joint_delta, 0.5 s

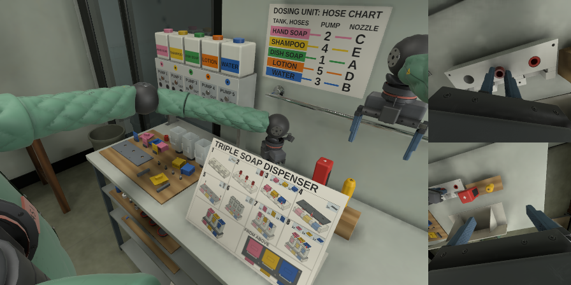R joints 99 57 -87 95 -85 100 -142, 813 -404 350, 0 0 -100, 0 -100 0, 110. L joints 82 13 -94 72 84 -82 30, 888 -87 55, 0 0 -100, -50 -87 0, 22. Torso joints 615. Base. Camera 163 -458 669, 62 58 -52, 68 -73 0

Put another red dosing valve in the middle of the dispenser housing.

L496499499498497502499478 B500500500
